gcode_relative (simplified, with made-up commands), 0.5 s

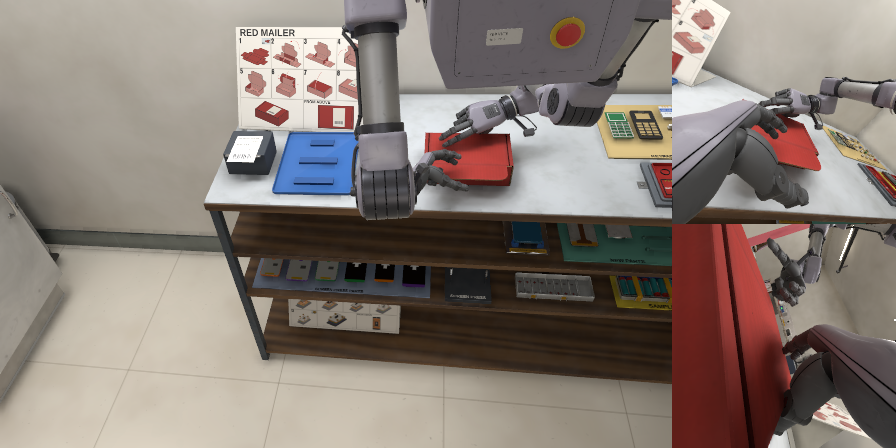R 380 19 61, 24 68 -70, -64 65 41, 96, tips 15 -8 123, 26 102 125, 5 104 125, -11 40 66, -27 38 59. L 182 39 109, 13 -91 -41, -99 -11 -6, 83, tips 15 3 124, 25 -96 125, 5 -96 125, -11 -40 66, -27 -37 60. Base. Camera -842 209 987, 70 10 -71, 5 -99 -9

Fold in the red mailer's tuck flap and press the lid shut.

T1 G91 G1 X0.0 Y0.0 Z0.0 A0.0 B0.0 C0.0 S81.1
T2 G91 G1 X0.6 Y-7.2 Z-35.6 A-0.4 B2.3 C1.2 S84.0
